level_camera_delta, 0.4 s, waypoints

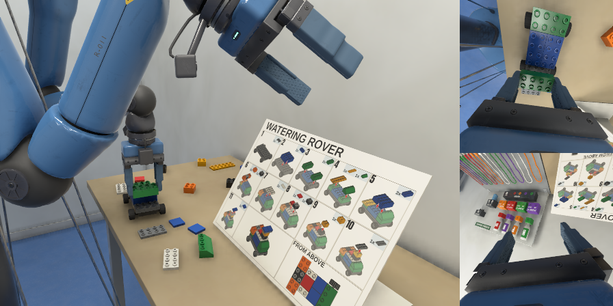R 107 39 400, 81 58 -3, -27 44 86, 94. L -208 363 782, 0 100 0, 90 0 43, 62. Base. Camera 449, 1 32 95, 100 -3 0

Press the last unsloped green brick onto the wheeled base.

R501500500 L500503499500500500490 B500500500
